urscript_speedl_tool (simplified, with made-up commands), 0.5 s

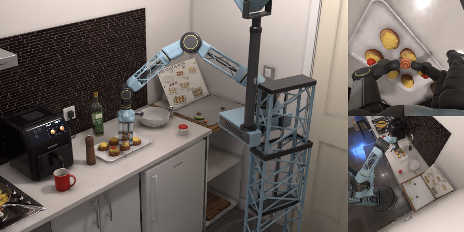R -275 1262 2460, 0 100 0, 1 0 -100, 24, tips 0 -26 158, 30 107 170, 0 21 160, -30 108 169. Camera 1354, 0 42 91, 100 0 0

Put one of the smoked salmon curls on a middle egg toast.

speedl(in_tool([-0.032, 0.022, 0.052, 0.00, 0.00, -0.01]), a=5)
rq_move(239)
set_thumb([0.000, 0.000, 0.000])
set_index([0.000, 0.000, 0.000])
set_middle([0.000, 0.000, 0.000])
set_ring([0.000, 0.000, 0.000])
